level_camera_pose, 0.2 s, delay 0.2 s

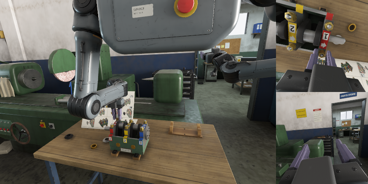R 430 37 901, 12 -19 97, 98 -10 -14, 80. L -152 396 827, -1 100 0, -97 0 25, 25. Base. Camera 1370, -1 28 96, 100 5 0
R607509475512481597598490486080 L462599457499600500403500525025 B500500500

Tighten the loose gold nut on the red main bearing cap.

L462599457499600500403500525003
